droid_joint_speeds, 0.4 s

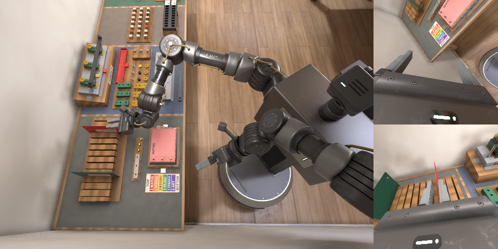R joints 96 55 -112 97 -37 -64 -39, 697 -509 147, 79 -51 -34, -54 -84 0, 15. L joints 147 -12 -106 117 -55 2 128, 431 -96 285, 59 -19 -78, -79 1 -61, 110. Torso joints 674. Base. Camera 575 22 1063, -18 -34 -92, -85 53 -3

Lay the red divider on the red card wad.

[-0.14, -0.08, -0.30, -0.11, 0.56, -0.04, -0.16, 0.87, 0.00, 0.00, 0.00, 0.00, 0.00, 0.00, 0.00, 0.00, 0.000, 0.000, 0.000, 0.000]
